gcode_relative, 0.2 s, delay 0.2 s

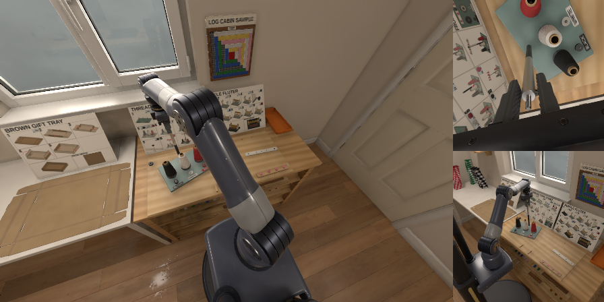R 621 232 1026, 1 0 -100, -100 -2 -1, 24. Base. Camera 14 131 1533, 60 -19 -78, -31 -95 0

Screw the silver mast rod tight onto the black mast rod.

G91 G1 X0.4 Y0.2 Z0.1 A-0.1 B0.0 C0.2 S8.6
